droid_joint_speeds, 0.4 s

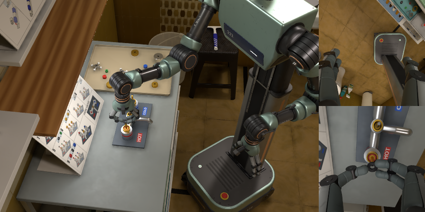R joints 35 -11 68 -10 -103 -147, 589 -147 971, 0 0 -100, -88 48 0, 12, tips 0 -15 130, 12 13 130, -12 14 131. L joints -32 6 130 7 -98 91, 243 249 896, -1 -2 -100, -7 -100 2, 126, tips 0 75 145, 12 -74 147, -12 -74 147. Torso joints 854. Base. Camera 996 778 2244, -34 -55 -76, -84 54 -1

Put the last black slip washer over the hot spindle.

[0.00, 0.00, -0.03, 0.01, 0.03, 0.00, 1.00, 0.000, 0.000, 0.000, 0.000, 0.000, 0.000, 0.000, 0.000, 0.000, 0.00, 0.00, 0.00, 0.00, 0.00, 0.00, 0.00, 0.000, 0.000, 0.000, 0.000, 0.000, 0.000, 0.000, 0.000, 0.000, 0.000, 0.000, 0.000, 0.000]
